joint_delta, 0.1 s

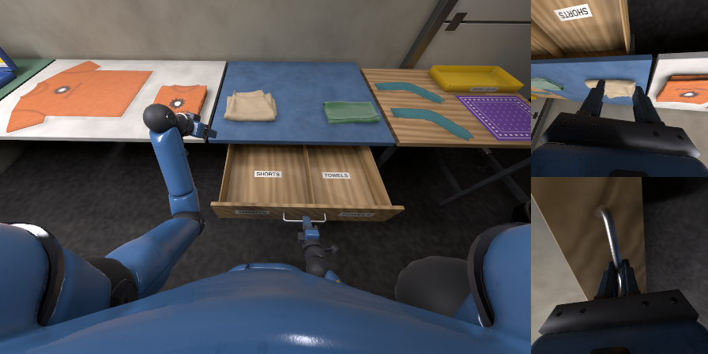R joints -31 -42 120 -58 -34 -22, 356 -175 699, 88 -2 -47, -47 1 -89, 12. L joints 9 27 120 20 -110 -17, 614 225 968, 60 -23 -77, 36 93 0, 50. Torso joints 536. Base. Head 0 57. Camera 102 -1 1448, 54 0 -84, 0 -100 0

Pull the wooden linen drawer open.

R462484507479474539488 L501499503501498500500 B500500500 E500500
